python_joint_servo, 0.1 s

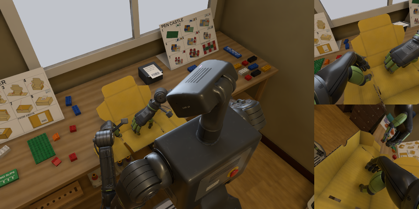R joints 46 26 -61 89 74 -63 -46, 448 -19 17, 7 1 -100, -2 100 1, 54, tips 15 12 124, 21 81 125, 4 81 125, -12 82 121, -27 84 109. L joints 8 18 -11 124 27 -79 34, 443 122 100, 5 -45 -89, -100 -2 -5, 15, tips 15 -32 124, 21 -61 125, 4 -62 125, -12 -62 122, -28 -64 109. Torso joints 405. Base. Camera -264 360 1082, 57 -37 -73, -55 -84 0
right.servo_j([0.794, 0.460, -1.065, 1.553, 1.294, -1.099, -0.812])
right.gripper.move(0.054)
right.move_thumb(0.015, 0.012, 0.124)
right.move_index(0.021, 0.081, 0.125)
right.move_middle(0.004, 0.081, 0.125)
right.move_ring(-0.012, 0.082, 0.121)
right.move_little(-0.027, 0.084, 0.109)
left.servo_j([0.134, 0.311, -0.195, 2.164, 0.473, -1.386, 0.591])
left.gripper.move(0.015)
left.move_thumb(0.015, -0.032, 0.124)
left.move_index(0.021, -0.061, 0.125)
left.move_middle(0.004, -0.062, 0.125)
left.move_ring(-0.012, -0.062, 0.122)
left.move_little(-0.028, -0.064, 0.109)
torso.move(0.405)
base.move(0.000, 0.000, 0.000)

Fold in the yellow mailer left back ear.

right.servo_j([0.775, 0.460, -1.063, 1.529, 1.307, -1.078, -0.851])
right.gripper.move(0.052)
right.move_thumb(0.012, 0.014, 0.124)
right.move_index(0.021, 0.081, 0.126)
right.move_ring(-0.013, 0.082, 0.121)
right.move_little(-0.028, 0.085, 0.109)
left.servo_j([0.146, 0.373, -0.101, 2.038, 0.633, -1.302, 0.502])
